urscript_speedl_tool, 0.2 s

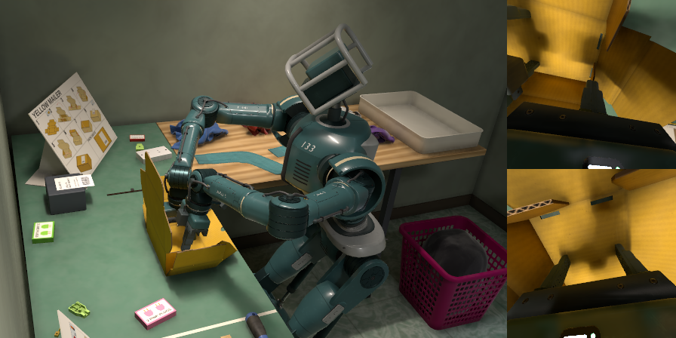R -139 976 1331, 0 100 0, 92 0 39, 84. L -106 907 1197, -20 98 -8, 39 0 -92, 0. Base. Camera 991, 4 48 88, 100 -9 0

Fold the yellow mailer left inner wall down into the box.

speedl(in_tool([0.008, 0.009, -0.113, 0.00, 0.00, 0.00]), a=5) # right
rq_move(154) # right
speedl(in_tool([0.000, 0.000, 0.000, 0.00, 0.00, 0.00]), a=5) # left
rq_move(255) # left
set_base([0.000, 0.000, 0.00])
